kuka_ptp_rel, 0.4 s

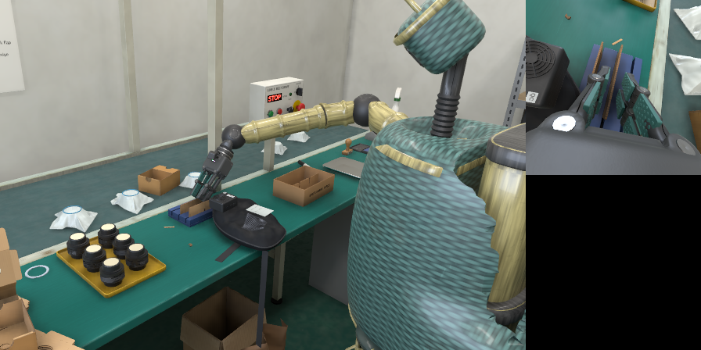R joints 96 30 75 92 128 47 -52, 774 104 828, -9 67 -74, 99 12 -1, 22. Torso joints 508. Base. Camera -348 876 1462, 67 -63 -38, -67 -74 4

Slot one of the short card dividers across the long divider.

PTP_REL {A1 -0.22, A2 -0.03, A3 0.22, A4 -0.21, A5 0.20, A6 0.40, A7 -0.65}
GRIP(0.0)
